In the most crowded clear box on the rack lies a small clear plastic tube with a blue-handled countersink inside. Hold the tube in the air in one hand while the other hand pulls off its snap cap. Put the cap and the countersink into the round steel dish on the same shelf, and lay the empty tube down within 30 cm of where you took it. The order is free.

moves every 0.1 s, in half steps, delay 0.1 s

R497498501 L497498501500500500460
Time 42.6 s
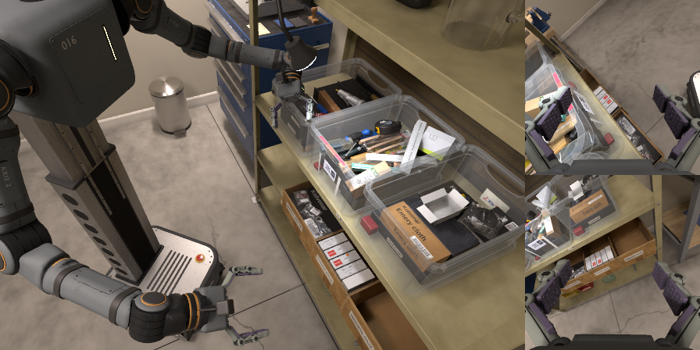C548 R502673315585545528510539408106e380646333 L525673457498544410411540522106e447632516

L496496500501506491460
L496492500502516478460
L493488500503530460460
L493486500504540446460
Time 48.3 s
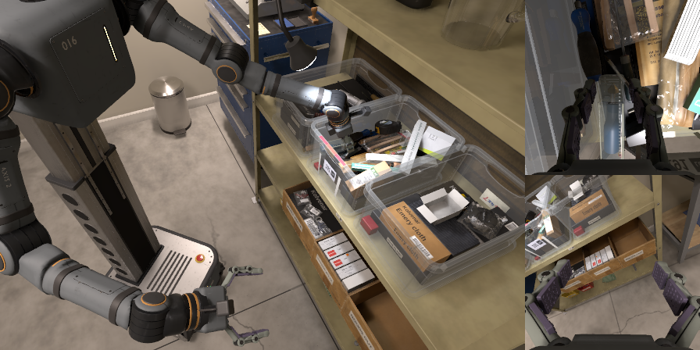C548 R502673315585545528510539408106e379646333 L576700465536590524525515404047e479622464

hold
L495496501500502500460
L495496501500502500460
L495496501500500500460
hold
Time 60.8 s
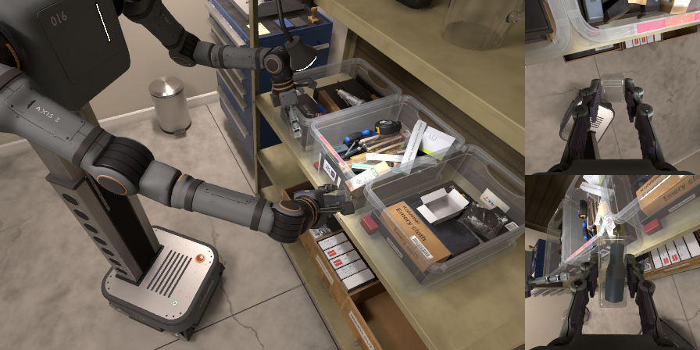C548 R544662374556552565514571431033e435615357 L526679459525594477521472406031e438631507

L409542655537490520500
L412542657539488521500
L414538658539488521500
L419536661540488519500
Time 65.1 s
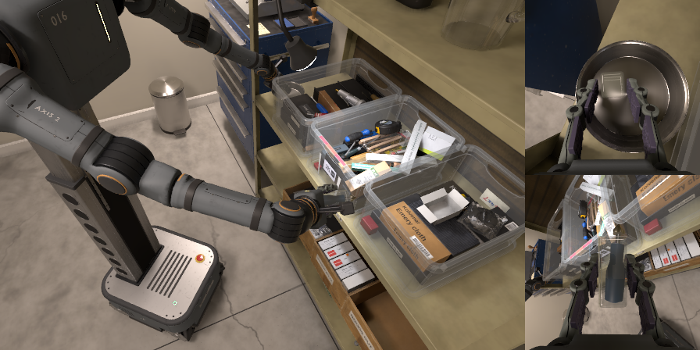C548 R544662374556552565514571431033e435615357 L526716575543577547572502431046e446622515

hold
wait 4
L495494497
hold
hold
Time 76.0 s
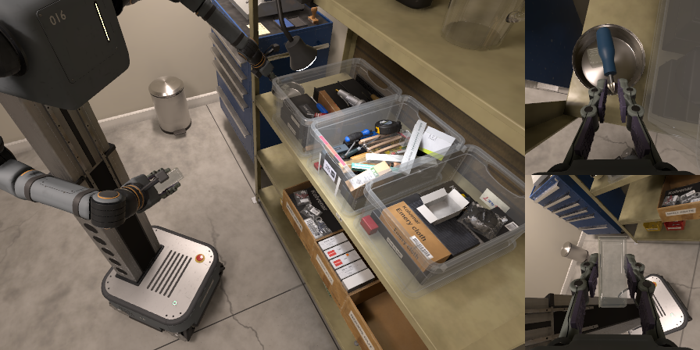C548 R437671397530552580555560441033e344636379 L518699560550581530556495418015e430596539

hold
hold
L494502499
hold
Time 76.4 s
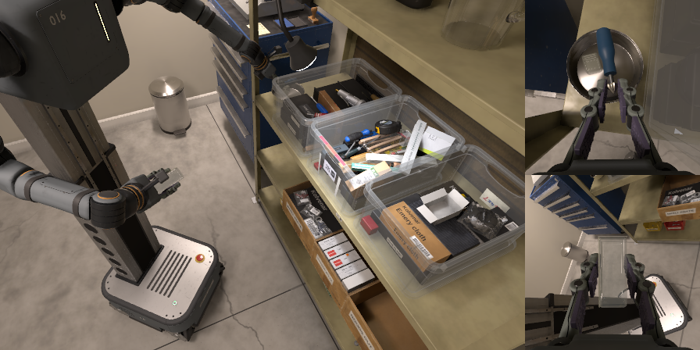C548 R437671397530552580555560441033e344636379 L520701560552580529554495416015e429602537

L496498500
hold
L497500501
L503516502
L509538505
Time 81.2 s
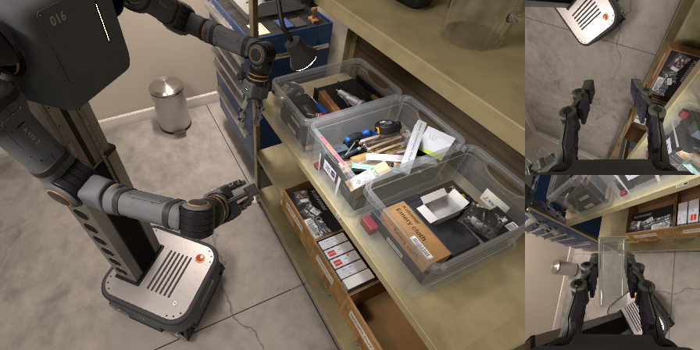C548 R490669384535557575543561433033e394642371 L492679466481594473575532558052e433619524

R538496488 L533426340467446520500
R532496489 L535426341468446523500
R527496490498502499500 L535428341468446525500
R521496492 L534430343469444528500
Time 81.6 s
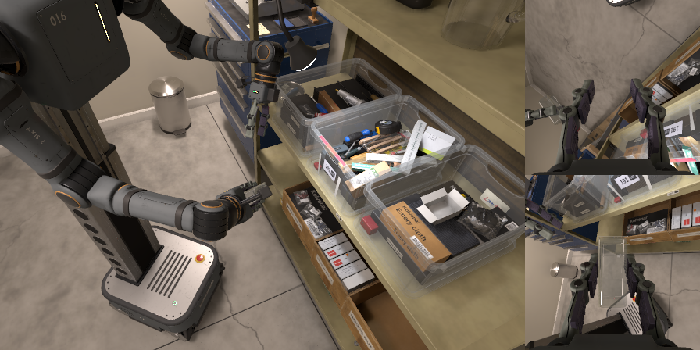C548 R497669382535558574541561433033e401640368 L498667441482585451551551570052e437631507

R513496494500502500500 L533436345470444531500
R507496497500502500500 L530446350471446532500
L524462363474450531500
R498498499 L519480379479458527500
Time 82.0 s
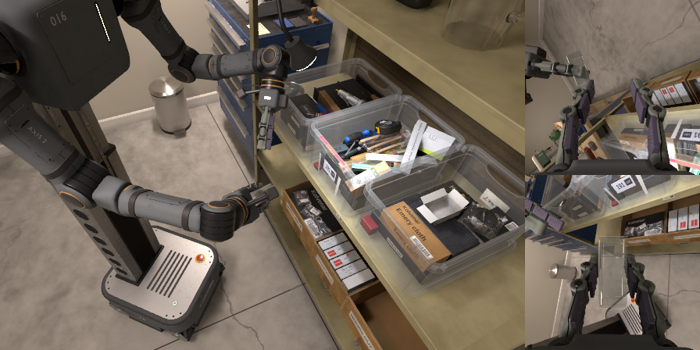C548 R500669381536558573541561432033e403639368 L504657416487573433519568571052e440638487

L508502405485470517500
L501518428492482509500
L497520458
hold
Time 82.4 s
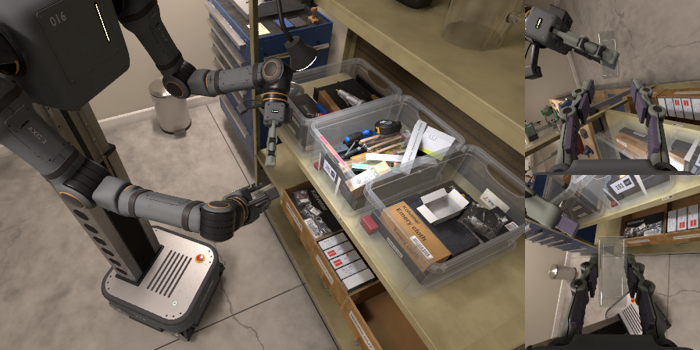C548 R500669381536558573540561432033e403639368 L507656397492565424496576565052e438641470

hold
hold
hold
L497500501
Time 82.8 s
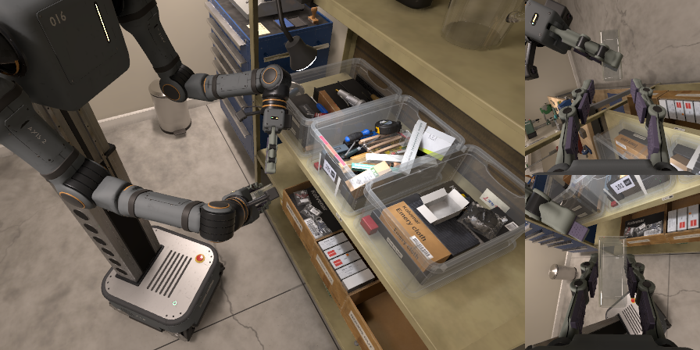C548 R500669381536558573541561432033e403639368 L507657396493564424496576565052e437641469

hold
hold
L499500502
L499502502
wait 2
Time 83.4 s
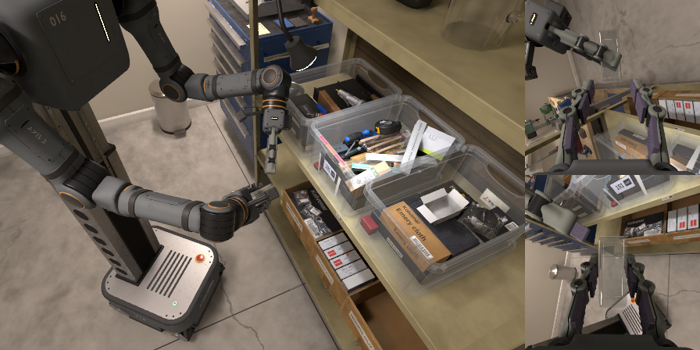C548 R500669381536558573541561432033e403639368 L507658396493565424496576565052e437641469

L497498501
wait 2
L495510485499500502500
L495522469498498503500
L495532455498496503500
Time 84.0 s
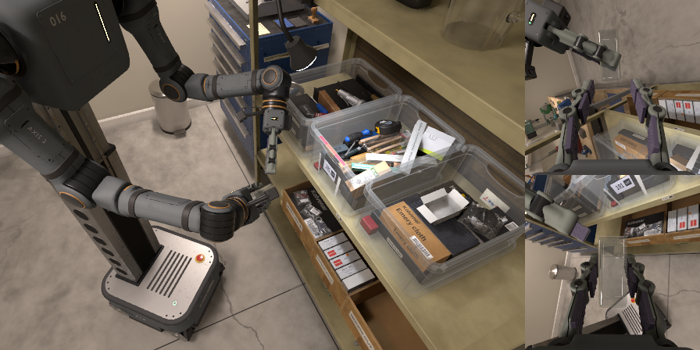C548 R500669381536558573541561432033e403639368 L507658396493564424495576565052e437641469

L493534449498496503500
L493532454500496504500
L495526462
L496516476
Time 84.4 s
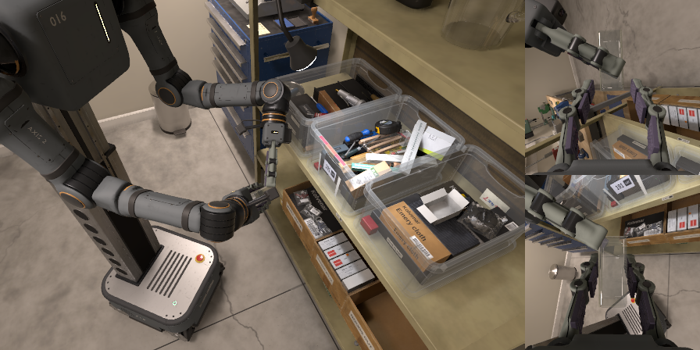C548 R500669381536558573540561432033e403639368 L506664388492563423492577564052e436641462

hold
hold
L497498501500498500460
L497498501500500500460
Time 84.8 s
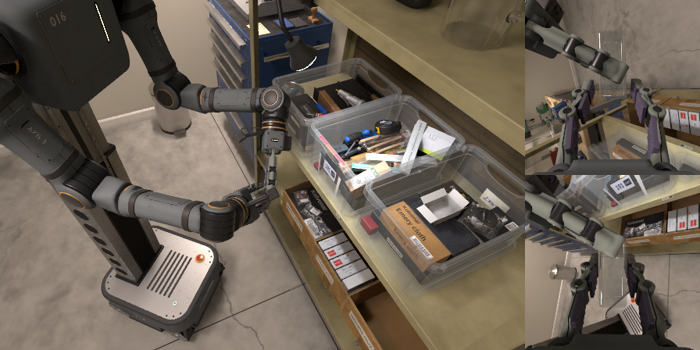C548 R500669381536558573541561432033e403639368 L506666385492563423491576564052e435641459

L497498501500500500460
L498498499500500500460
L498498499498500499466
hold
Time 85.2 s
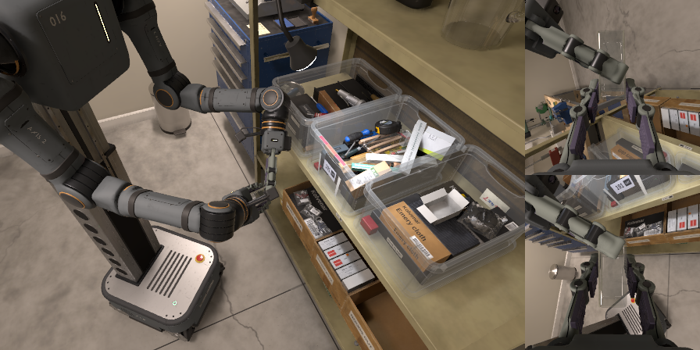C548 R500669381536558573541561432033e403639368 L506666385492564423491576564034e435641459

hold
hold
R497498501502500501522
hold
hold
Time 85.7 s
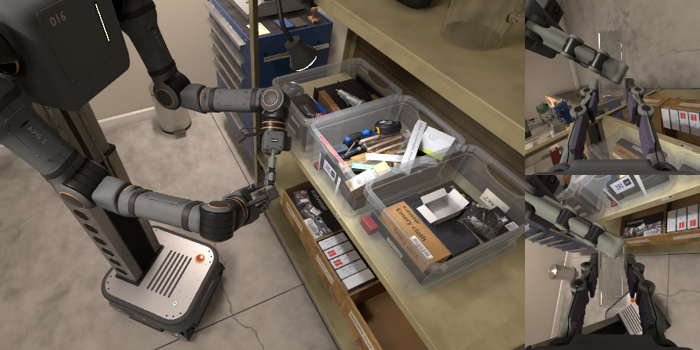C548 R500669381536558573541561432033e403639368 L506666385492563423491576564033e435641459

R497498501500500500500
hold
hold
R493490491 L501504510
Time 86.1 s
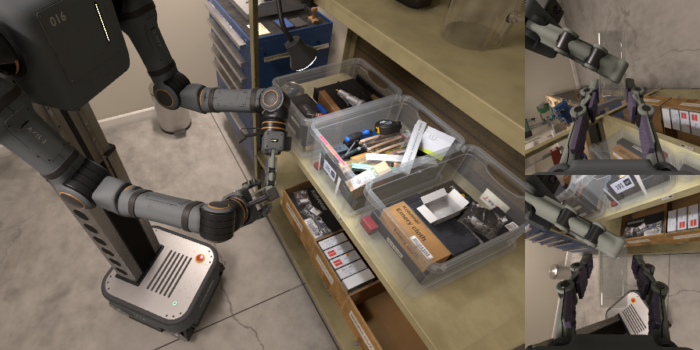C548 R500669381536558573540561432055e403639368 L506666385493563423491577563033e435641459

R483476474 L510514522
R472460453 L516526543504502498500
R465448437 L524534566511508493500
R464446436 L526532593522518483500
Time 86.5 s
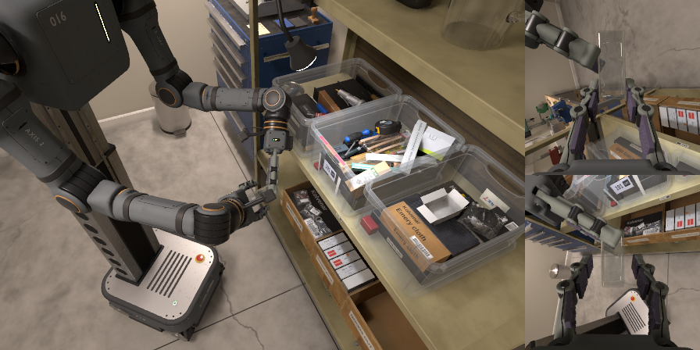C548 R497664375536558573540561431055e401640363 L508670391492564424493576565033e437641464

R467450443 L528524620534532471500
R476462458 L527512645545544464500
L528498664554550458500
R493488491 L528486675558554458500
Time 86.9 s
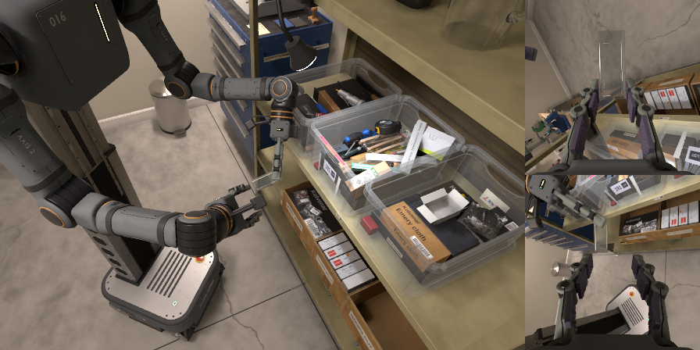C548 R493658367536558573540561432055e398640356 L512673408491578438515563576033e441640471

L527478680561554460500
L527472680563554461500
L528468678565552462500
L531466677566554465500
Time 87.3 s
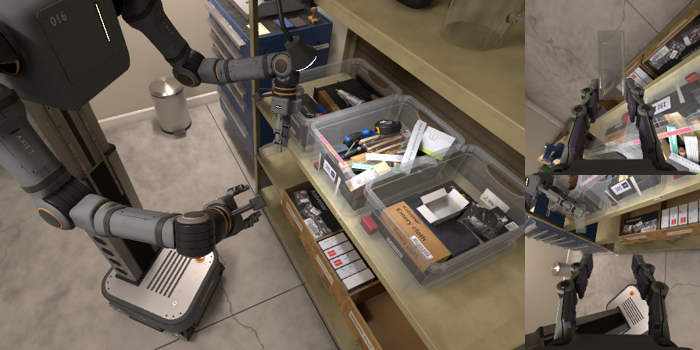C548 R493657367536558573540561432055e398640354 L517670437497595469550529582033e445637483

L537464676568554469500
L542464675569554474500
L549466674570554481500
L558472671567552494500
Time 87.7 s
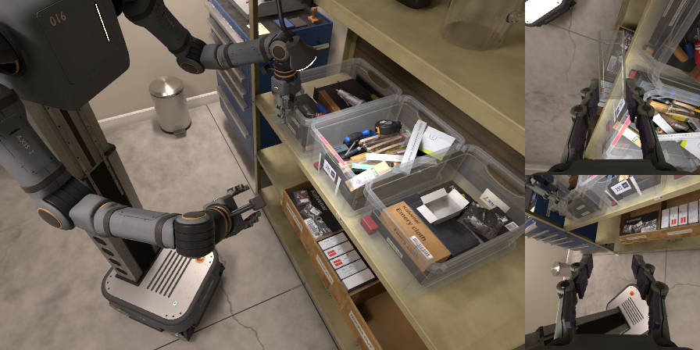C548 R493657367536558573540561432055e398640354 L522665465509599504574491567033e447633495

L565484667563550508500
L568496655553544520500
L564510639544538531500
L556520620532534536500
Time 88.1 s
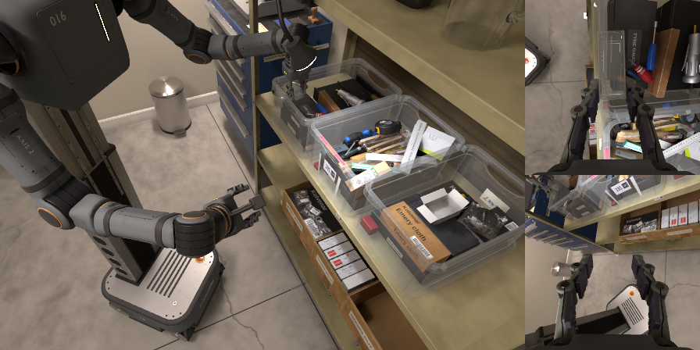C548 R493657367536558573540561432055e398640354 L533663491509594532589478539033e452628501

L546528598525530536500
L536532575518524532500
L525534552512520526500
L515538533508514521500
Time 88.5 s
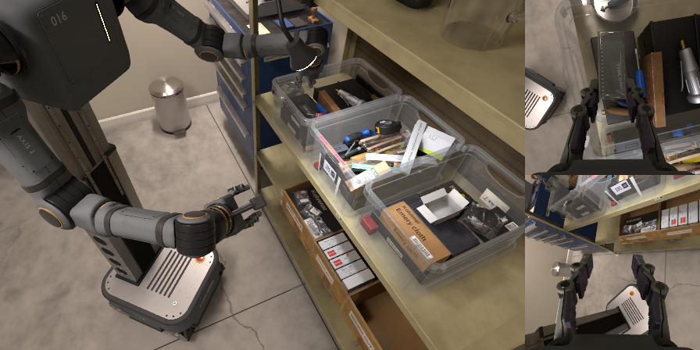C548 R493657367536558573540561432055e398640354 L540668507496590544597493523033e461624496

L507544516
L501540505503504507500
hold
L497512498
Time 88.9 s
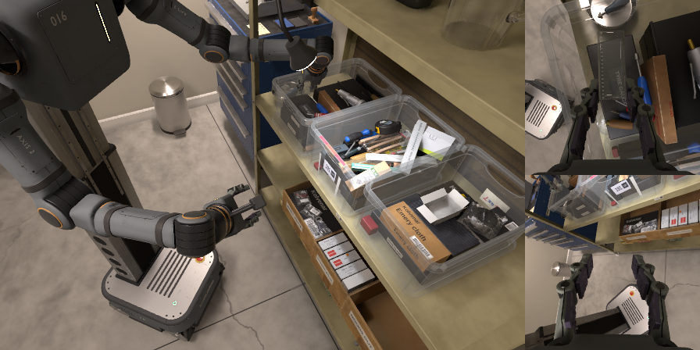C548 R493657367536558573540561432055e398640355 L542675511491588546598500518033e465622492

L497502498
hold
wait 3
L497494498
hold
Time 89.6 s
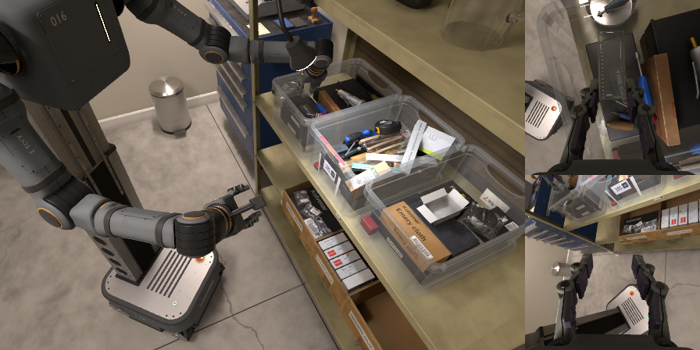C548 R493657367536558573540561432055e398640354 L542676511492588546598500518033e465622491

L497494498
hold
hold
L497524498
L497552498
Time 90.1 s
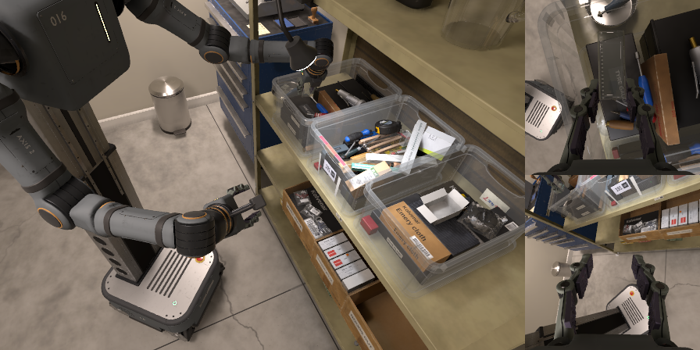C548 R493657367536558573540561432055e398640354 L542676510491588546598500518033e465622491

L497578498
L498584496
L498574496
L496560495
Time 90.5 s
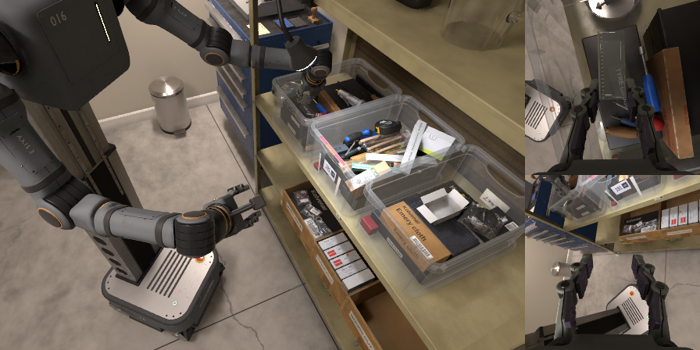C548 R493657367536558573540561432055e398640354 L542686510491588546598501518033e467622487

L497536498
L496516500501502498510
L496504500
hold
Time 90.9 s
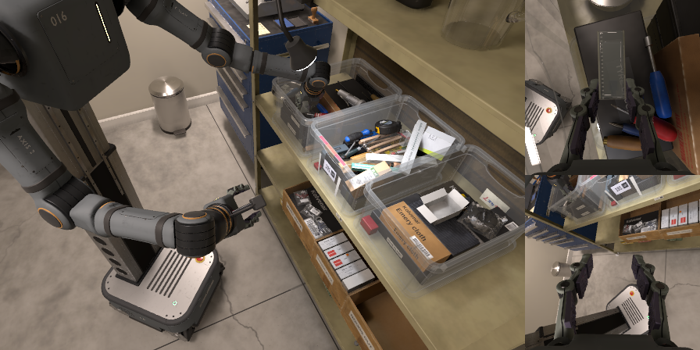C548 R493657367536558573540561432055e398640355 L542694510491588546598500518033e468622484

hold
L497496498
hold
hold
L496478500
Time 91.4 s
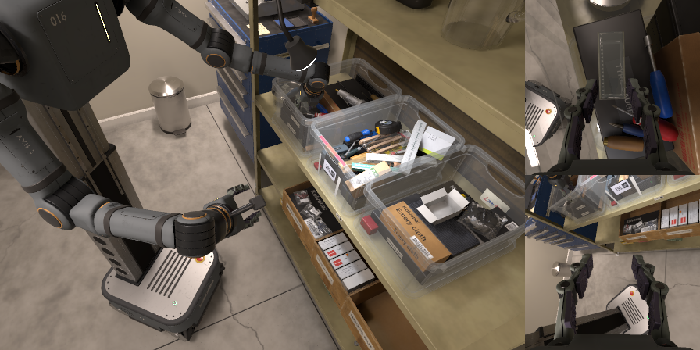C548 R493657367536558573540561432055e398640354 L542695510492588547599500517043e468622484

L496458500
L497432501
L497416501
L499400502
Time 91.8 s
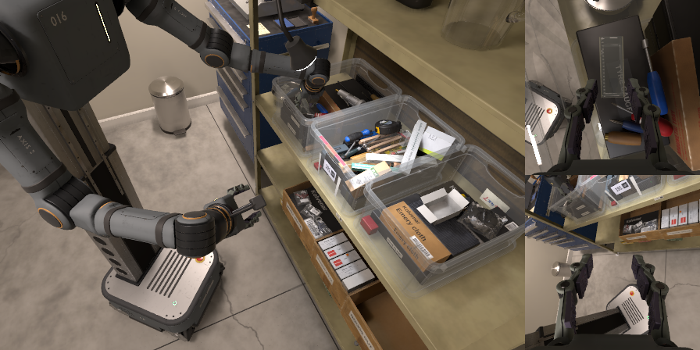C548 R493657367536558573540561432055e398640354 L542690510492588547599500517043e466623486

L501392503
L499390502
L497394501
L494406499
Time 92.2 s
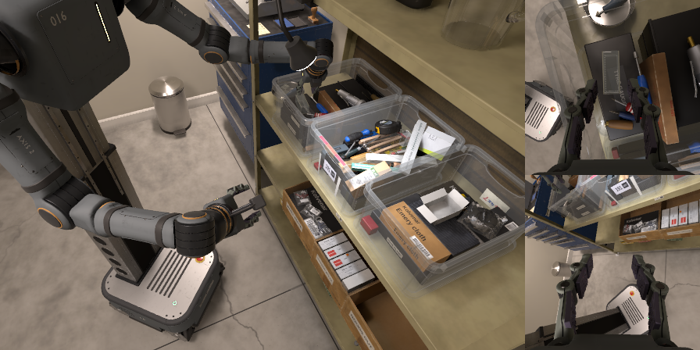C548 R493657367536558573540561432055e398640354 L543674510493588547599499517043e465622491

L492422498
L494448499
L494472499
L496488500
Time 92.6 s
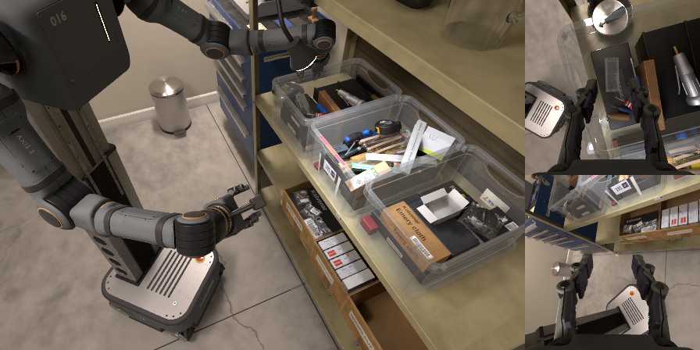C548 R493657367536558573540561432055e398640354 L542660510492588547599500517043e466620494

hold
hold
hold
hold
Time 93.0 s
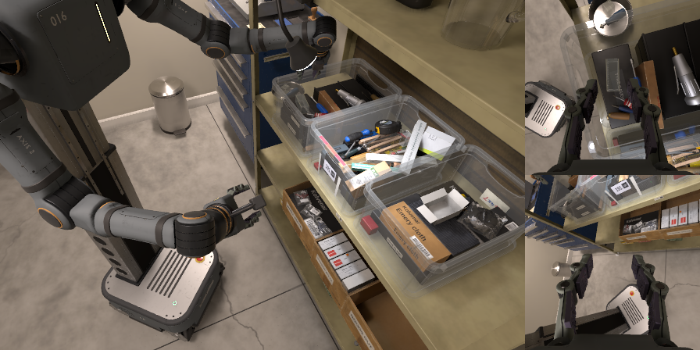C548 R493657367536558573540561432055e398640354 L542660510492588547599500517043e466620494

hold
hold
hold
hold
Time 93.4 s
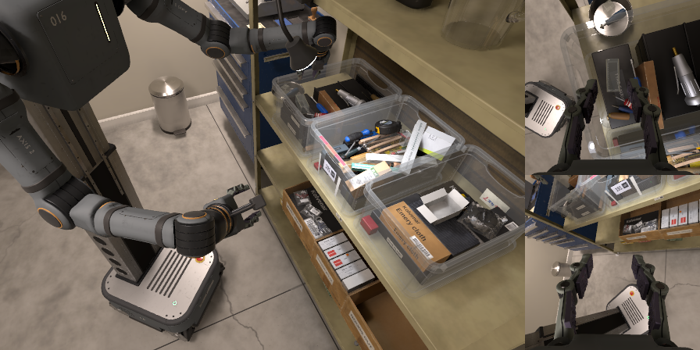C548 R493657367536558573540561432055e398640354 L542660510492588547599500517043e466620494

hold
hold
hold
hold
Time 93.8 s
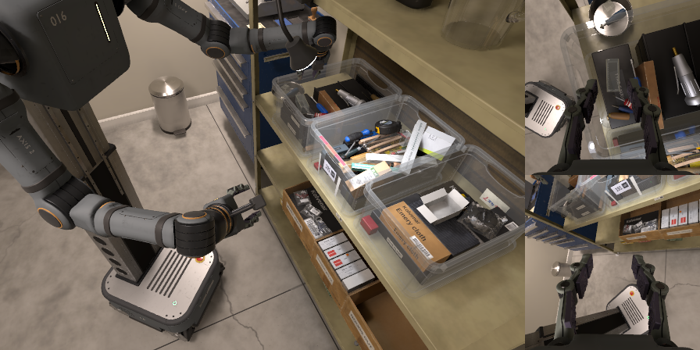C548 R493657367536558573540561432055e398640354 L542660510492588547599500517043e466620494

done
